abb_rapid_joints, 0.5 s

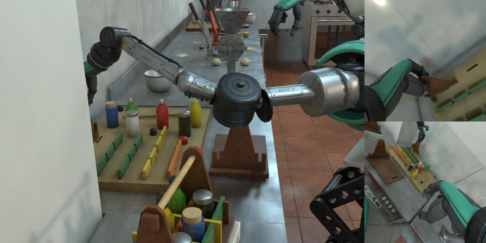R joints 99 63 -46 121 -73 87 -167, 386 -148 311, 5 5 -100, 63 77 7, 40, tips 15 19 124, 24 74 125, 6 75 125, -10 40 67, -21 39 60. L joints 92 58 -55 59 57 -73 20, 648 541 200, 9 3 -100, -91 -41 -9, 3, tips 15 -36 124, 24 -54 125, 6 -54 125, -10 -40 62, -21 -39 56. Torso joints 230. Base. Camera -195 1192 549, 57 -74 -36, -80 -60 -3
T_ROB_R: MoveAbsJ [98.7,63.5,-45.6,121.2,-73.2,87.2,-167.1], vmax, fine, tool0;
T_ROB_R: g_MoveTo 39.9;
T_ROB_R: Set_thumb [15.1,19.4,123.9];
T_ROB_R: Set_index [23.6,73.9,125.1];
T_ROB_R: Set_middle [6.2,74.5,124.8];
T_ROB_R: Set_ring [-10.1,40.3,66.6];
T_ROB_R: Set_little [-21.0,39.1,60.1];
T_ROB_L: MoveAbsJ [91.9,58.1,-55.3,59.0,57.2,-72.9,19.7], vmax, fine, tool0;
T_ROB_L: g_MoveTo 3.0;
T_ROB_L: Set_thumb [15.4,-36.1,123.9];
T_ROB_L: Set_index [24.0,-54.2,124.9];
T_ROB_L: Set_middle [6.1,-54.0,124.9];
T_ROB_L: Set_ring [-9.7,-40.3,61.5];
T_ROB_L: Set_little [-20.6,-39.2,55.7];
Set_torso [230.0];
Set_base [0.0,0.0,0.0];

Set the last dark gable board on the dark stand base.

T_ROB_R: g_MoveTo 40.2;
T_ROB_R: Set_thumb [15.2,19.2,123.9];
T_ROB_R: Set_index [23.6,74.0,125.1];
T_ROB_R: Set_middle [6.2,74.7,124.9];
T_ROB_R: Set_ring [-10.2,40.6,65.8];
T_ROB_R: Set_little [-21.1,38.8,59.6];
T_ROB_L: MoveAbsJ [80.9,80.1,-47.6,93.2,79.2,-71.1,17.2], vmax, fine, tool0;
T_ROB_L: g_MoveTo 0.0;
T_ROB_L: Set_thumb [16.8,-51.6,118.0];
T_ROB_L: Set_index [22.0,-46.9,122.1];
T_ROB_L: Set_middle [5.5,-47.0,121.5];
T_ROB_L: Set_ring [-9.6,-41.2,56.7];
T_ROB_L: Set_little [-20.9,-39.7,52.7];
